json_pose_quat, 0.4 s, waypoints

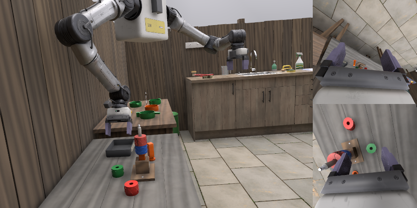R 141 -455 910, 21 -44 -87, -91 -42 0, 80. L 485 210 1126, 1 -3 -100, 88 -47 3, 94. Base. Camera 780 -1154 1188, -52 83 -18, 85 52 -7
{"right": {"position": [0.141, -0.455, 0.910], "rotation": [0.134, 0.815, -0.521, 0.214], "gripper": 0.080}, "left": {"position": [0.485, 0.210, 1.126], "rotation": [0.018, 0.858, 0.514, -0.005], "gripper": 0.094}, "base": [0.000, 0.000, 0.000]}

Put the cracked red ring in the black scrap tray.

{"right": {"position": [0.186, -0.429, 0.973], "rotation": [0.131, 0.833, -0.488, 0.225]}}
